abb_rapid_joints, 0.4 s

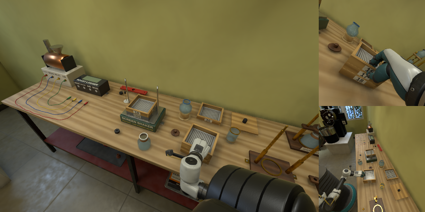R joints -35 28 114 -44 -78 100, 237 -486 86, 14 -44 -89, 27 -84 47, 10, tips 15 30 124, 23 55 125, 6 55 125, -10 40 65, -21 39 59. Torso joints 399. Base. Head -42 40. Camera 57 -62 730, 56 -51 -65, -67 -74 0
MoveAbsJ [-35.4,28.2,114.2,-43.5,-78.4,100.4], vmax, fine, tool0;
g_MoveTo 10.1;
Set_thumb [15.0,29.6,124.2];
Set_index [23.5,54.6,125.0];
Set_middle [6.1,54.9,125.1];
Set_ring [-10.0,40.2,65.1];
Set_little [-21.2,39.2,58.8];
Set_torso [398.8];
Set_base [0.0,0.0,0.0];
Set_head [-42.0,40.0];

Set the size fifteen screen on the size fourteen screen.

MoveAbsJ [-35.7,28.9,115.3,-43.0,-79.4,100.2], vmax, fine, tool0;
g_MoveTo 0.0;
Set_thumb [16.0,45.9,119.3];
Set_index [22.2,47.1,122.0];
Set_middle [5.7,47.4,121.1];
Set_ring [-10.0,40.1,60.9];
Set_little [-20.2,39.7,54.6];
